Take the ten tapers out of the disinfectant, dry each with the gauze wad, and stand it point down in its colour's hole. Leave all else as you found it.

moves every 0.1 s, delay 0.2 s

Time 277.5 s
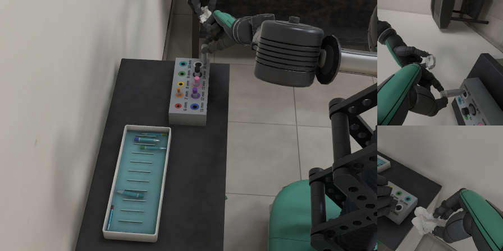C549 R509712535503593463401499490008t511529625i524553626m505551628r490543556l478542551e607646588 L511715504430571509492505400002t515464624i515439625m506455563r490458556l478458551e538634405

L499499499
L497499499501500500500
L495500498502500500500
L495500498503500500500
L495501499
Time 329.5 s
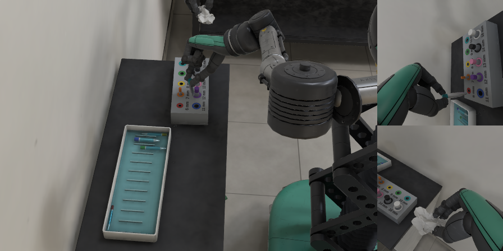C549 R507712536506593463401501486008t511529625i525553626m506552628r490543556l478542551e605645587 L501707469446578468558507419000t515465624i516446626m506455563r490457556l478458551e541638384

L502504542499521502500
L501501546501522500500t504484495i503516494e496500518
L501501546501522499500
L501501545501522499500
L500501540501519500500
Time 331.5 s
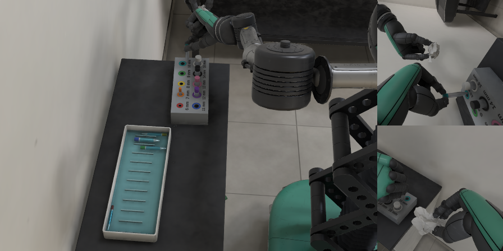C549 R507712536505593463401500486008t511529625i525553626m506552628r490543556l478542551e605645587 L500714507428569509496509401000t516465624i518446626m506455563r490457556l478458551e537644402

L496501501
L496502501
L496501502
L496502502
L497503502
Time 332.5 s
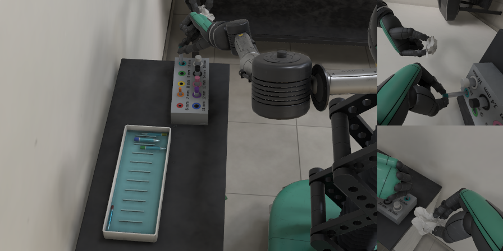C549 R507712536505593463401500486008t511529625i525553626m506552628r490543556l478542551e605645587 L496717507427567511495511401000t516465624i518446626m506455563r490457556l478458551e537648402

L501505499
L500505499
L500506500
L500506500t504485495
L500506500
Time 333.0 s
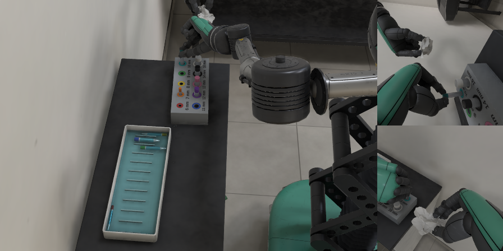C549 R507712536505593463401500486008t511529625i525553626m506552628r490543556l478542551e605645587 L497720507427567511495512401000t516465624i518446626m506455563r490457556l478458551e537651402

L500505500
L500506500
L500505500
L500505500
L500504500
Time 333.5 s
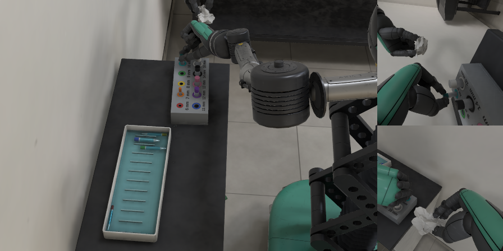C549 R507712536505593463401500486008t511529625i525553626m506552628r490543556l478542551e605645587 L497723507427567511495511401000t517465624i518446626m506455563r490457556l478458551e537653402

Le500498501
hold
hold
hold
Lt501493498i500508497
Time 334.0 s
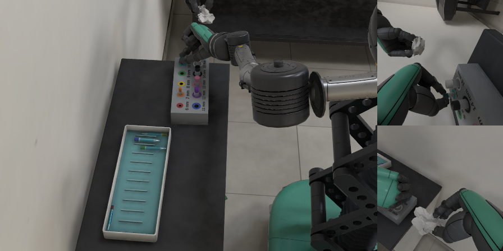C549 R507712536505593463401500486008t511529625i525553626m506552628r490543556l478542551e605645587 L497724507427567511495512401000t517465624i518446626m506455563r490457556l478458551e537654403

Lt500501500i500499500
L500500500
Lt500501500i500499500
Lt500502500i500498500
Lt501503500i500497500
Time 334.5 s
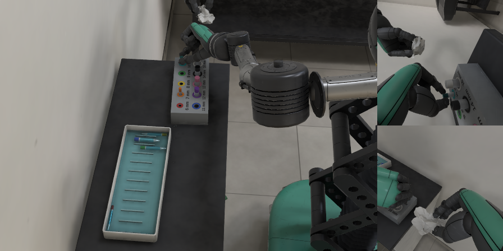C549 R507712536505593463401500486008t511529625i525553626m506552628r490543556l478542551e605645587 L497724507427567511495511401002t517467625i518444627m506455563r490457556l478458551e537654403

Lt500507500i499491499m500501505r500500503l500501501
Lt499504500i498493499m500501506r500502506l501502505
Lt498501500m500500505r500501504l500501504
Lt499498500m500500502r500502505l501501506
L500496500t499498500m500500502r500501504
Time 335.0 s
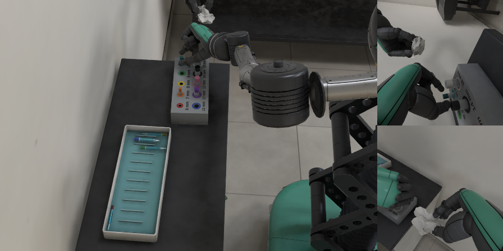C549 R507712536505593463401500486008t511529625i525553626m506552628r490543556l478542551e605645587 L497724507427567511495512401011t516473625i516436626m506456568r490458560l478460554e537654403

L500490500m500500502r500502503l501501504
L501483499m500500502r500500502l500500502
L503478499m500500502r500500502l500500501
L506476500m500500502
L506477500m500500502
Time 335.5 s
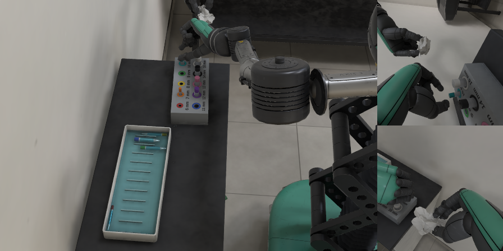C549 R507712536505593463401500486008t511529625i525553626m506552628r490543556l478542551e605645587 L497720507427567511495512401010t515471625i516435626m507456571r490460565l479461559e537651402

L505483499m500500502
Lm500500502
hold
L500500500
hold
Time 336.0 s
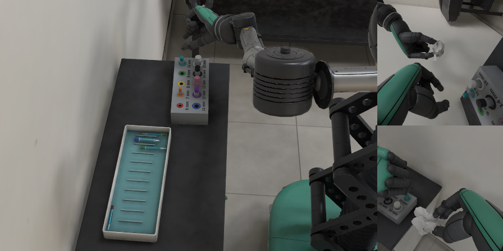C549 R507712536505593463401500486008t511529625i525553626m506552628r490543556l478542551e605645587 L499712507427567511495511401010t515471625i516435626m507457574r490459566l479461559e537645400

L498500497500497499500t500506500i499495500
L495501491499492496500t500511500i499489500e500494501
L490503481500484491500t500516500i500484500e500493501
L484504472501476487500t500517500i500483500e500494498
L479505464502470484500t500513500i500488500e501497493
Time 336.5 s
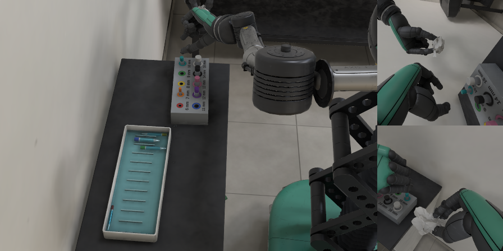C549 R507712536505593463401500486008t511529625i525553626m506552628r490543556l478542551e605645587 L498712504429570505503511401021t515478625i515428626m507456574r490459566l479461559e537644400

L477504459504467483500e501499492
L476501457506465483500
L476501456508465483500
L476500456510465485500
L476501455512465487500e504505480
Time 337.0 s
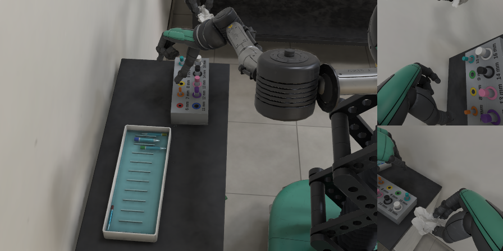C549 R507712536505593463401500486008t511529625i525553626m506552628r490543556l478542551e605645587 L488715483457588479558509419044t515494625i515413626m507456574r490459566l479461559e538643396

L476506454513466489500e504507481
L477513455514467491500e505511481
L479521457515468493500e505516483
L480524460515470495500
L484523466512476497500
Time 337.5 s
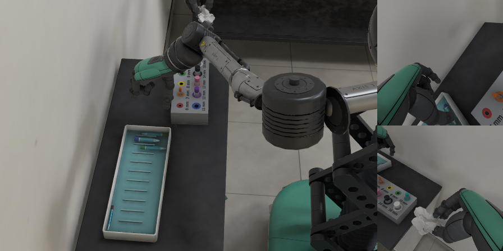C549 R507712536505593463401500486008t511529625i525553626m506552628r490543556l478542551e605645587 L477719460490598485595505470044t515494625i515413626m507456574r490459566l479461559e540647386

L489517476508483499500
L494509487504490500500
L498504495502496500500
hold
hold
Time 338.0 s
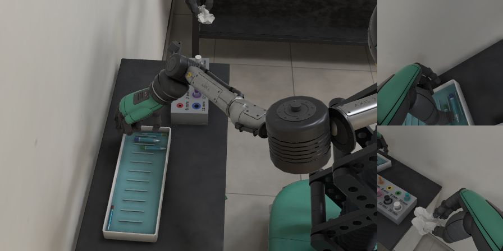C549 R507712536505593463401500486008t511529625i525553626m506552628r490543556l478542551e605645587 L471728448497600500600503503044t515494625i515413626m507456574r490459566l479461559e542654380

hold
hold
hold
L501499501
hold
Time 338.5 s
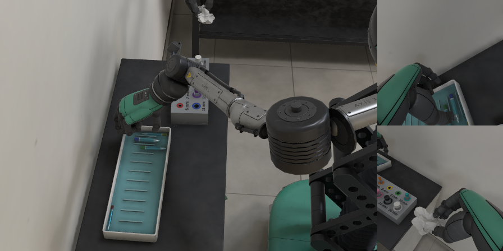C549 R507712536505593463401500486008t511529625i525553626m506552628r490543556l478542551e605645587 L471728448497600500600503503044t515494625i515413626m507456574r490459566l479461559e542654380

hold
Lt499503500i501499500
Lt498505500i503508500
Lt498509499i503503501
Lt499509499i503503501
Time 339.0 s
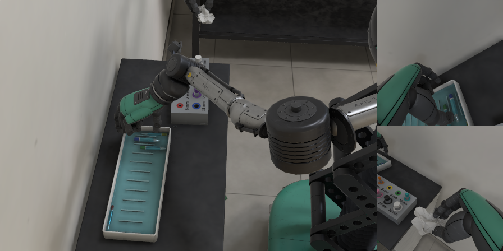C549 R507712536505593463401500486008t511529625i525553626m506552628r490543556l478542551e605645587 L471728448496600500600504503046t515495625i515413626m507456574r490459566l479461559e542654380

Lt499508499i503503501
Lt499506499i503503501
Lt499506499i503503501
Lt499506499i502504501
Lt499506499i501504501
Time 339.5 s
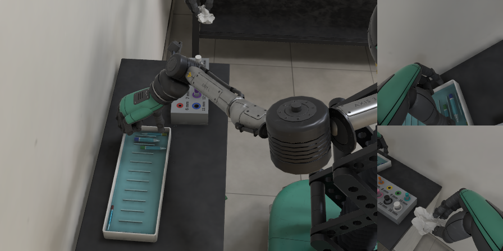C549 R507712536505593463401500486008t511529625i525553626m506552628r490543556l478542551e605645587 L471728448496600500600504503054t512507624i521420627m507456574r490459566l479461559e542654380

Lt499507498i500505500
Lt499507498i500507500
Lt500505498i500507499
Li500506499
Lt501500500i499497500
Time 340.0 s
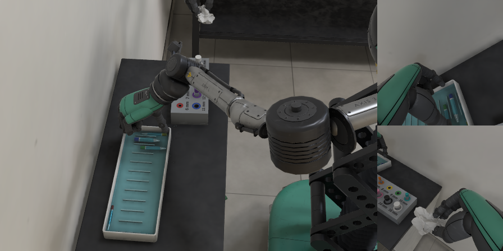C549 R507712536505593463401500486008t511529625i525553626m506552628r490543556l478542551e605645587 L471728448496600500600504503060t511518621i522428628m507456574r490459566l479461559e542654380

Lt500501500i500504500
hold
hold
Li500506499
Li499506499
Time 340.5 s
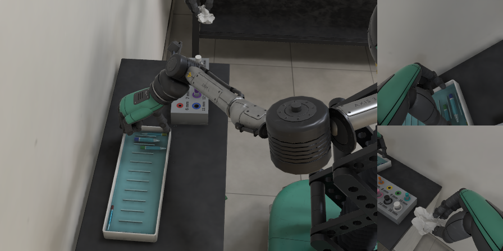C549 R507712536505593463401500486008t511529625i525553626m506552628r490543556l478542551e605645587 L471728448496600500600504503059t511519620i522434627m507456574r490459566l479461559e542654380

Li499506499
Li500506499
Li500505499
hold
hold
